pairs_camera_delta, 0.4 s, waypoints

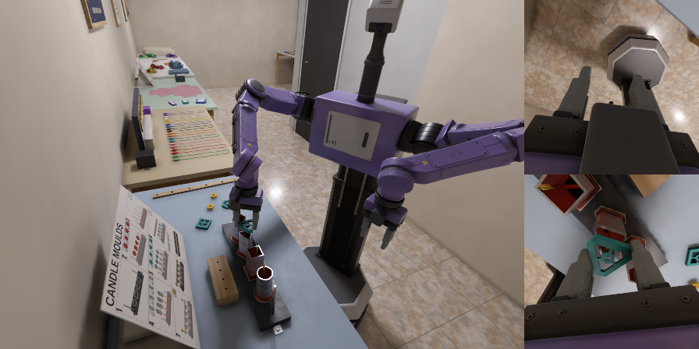R -51 156 826, -4 85 52, -99 -11 11, 48. L 322 181 739, -3 85 52, -68 -40 61, 51. Base. Camera 718, 3 -85 -52

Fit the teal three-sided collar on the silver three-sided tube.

R: position x=-4 y=+25 z=+6 rotation rx=+0.3 ry=-0.4 rz=-0.8 grip=-5 | L: position x=+0 y=+0 z=+0 | base forward=+0 left=+0 turn_left=+0.0
